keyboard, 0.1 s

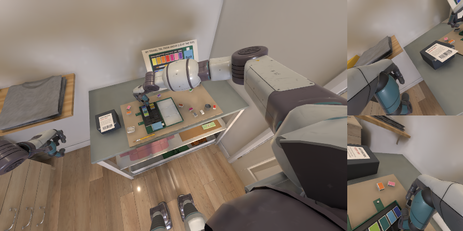R -217 687 567, 0 100 -6, -79 4 62, 16, tips 24 33 133, 25 84 135, 9 54 92. L -557 621 223, 0 100 -1, 38 -1 -92, 17, tips 24 -32 133, 26 -84 135, 8 -54 93. Camera 733, 0 83 55, 100 0 0

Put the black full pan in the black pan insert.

R> w3 e8
